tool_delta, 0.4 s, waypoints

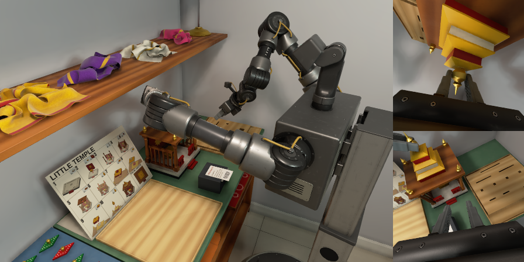R 109 575 1114, -49 77 41, 64 0 77, 34. L -133 565 1178, 24 57 78, -96 1 29, 29. Base. Camera 884, 0 51 86, 100 0 0

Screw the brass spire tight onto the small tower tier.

R500500500 L501500501530501522494 B500500500
